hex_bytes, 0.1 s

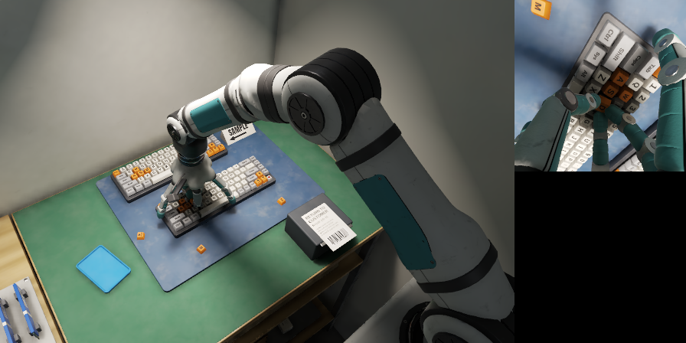R -111 841 634, 0 100 0, -28 0 96, 10, tips 0 -13 146, 90 -30 145, 8 11 146, -7 10 146, -89 -29 145. Base. Camera 895, 4 75 65, 100 -5 0

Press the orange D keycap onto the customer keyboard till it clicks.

800800800800800800FFF8007E780D80080080080C81A80D800800800800800800800800800
